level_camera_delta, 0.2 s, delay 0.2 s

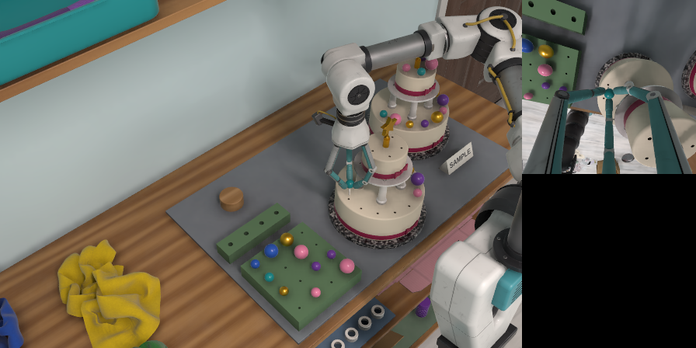R 168 993 951, 6 100 3, 89 -7 45, 16, tips 0 -14 199, 13 8 200, -12 7 199. Camera 1158, -3 71 70, 100 4 0

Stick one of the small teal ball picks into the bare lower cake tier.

R500507501500500500485t500505499i495497498m505496498
